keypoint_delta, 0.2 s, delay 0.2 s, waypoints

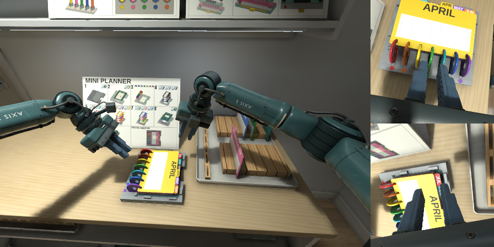R 1 360 441, -29 95 11, 95 30 -4, 24. L -194 372 370, 59 80 -2, -6 2 -100, 15. Base. Head -6 35. Camera 491, 0 57 82, 100 0 0

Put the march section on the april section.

R590472555514506510516501510 L501499500498502500498502500 B500500500 E501500
